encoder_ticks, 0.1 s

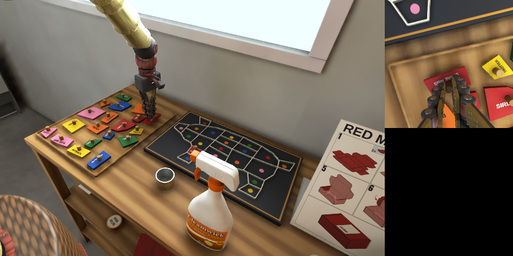R joints -30 43 24 68 0 44 -63, 642 346 909, 1 0 -100, -100 -5 -1, 10. Torso joints 311. Base. Camera 216 -310 1450, 57 54 -63, 72 -69 6
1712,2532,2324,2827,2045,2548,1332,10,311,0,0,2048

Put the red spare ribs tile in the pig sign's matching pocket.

1729,2502,2320,2843,2045,2566,1351,0,311,0,0,2048
